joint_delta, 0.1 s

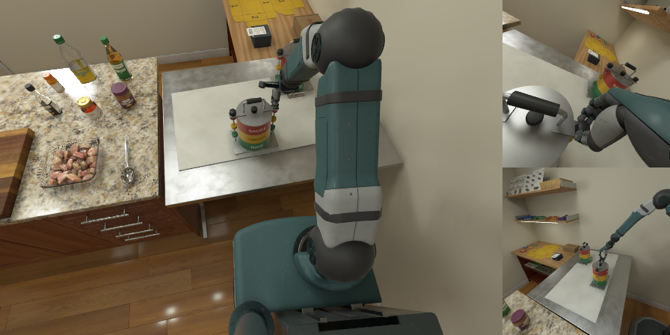R joints 0 43 100 7 15, 654 26 231, -10 16 -98, 97 -21 -14, 16, tips 14 31 124, 24 60 124, 6 65 124. Torso joints 881. Base. Head -4 62. Camera 3 169 934, 47 -4 -88, -7 -100 0

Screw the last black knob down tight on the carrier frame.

R508496522468613485t503524491i499495497m500486495 B500500500
